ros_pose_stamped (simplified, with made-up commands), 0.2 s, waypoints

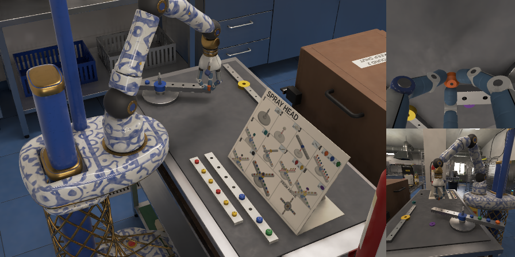R 480 170 128, 0 0 -100, -46 89 1, 16, tips 0 -14 147, 14 8 146, -15 9 146. Base. Camera -294 -1322 1206, 34 72 -61, 90 -43 0
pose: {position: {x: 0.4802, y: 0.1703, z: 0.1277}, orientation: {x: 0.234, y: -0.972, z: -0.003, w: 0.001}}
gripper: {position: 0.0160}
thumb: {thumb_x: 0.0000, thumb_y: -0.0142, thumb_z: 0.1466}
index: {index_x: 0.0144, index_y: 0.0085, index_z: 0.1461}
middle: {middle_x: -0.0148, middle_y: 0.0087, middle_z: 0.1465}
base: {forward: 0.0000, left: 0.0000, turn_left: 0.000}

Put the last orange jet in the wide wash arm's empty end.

pose: {position: {x: 0.4922, y: 0.2191, z: 0.1204}, orientation: {x: 0.251, y: -0.968, z: -0.006, w: -0.002}}
gripper: {position: 0.0015}
thumb: {thumb_x: 0.0000, thumb_y: -0.0075, thumb_z: 0.1437}
index: {index_x: 0.0068, index_y: 0.0044, index_z: 0.1423}
middle: {middle_x: -0.0060, middle_y: 0.0028, middle_z: 0.1417}
base: {forward: 0.0000, left: 0.0001, turn_left: 0.000}
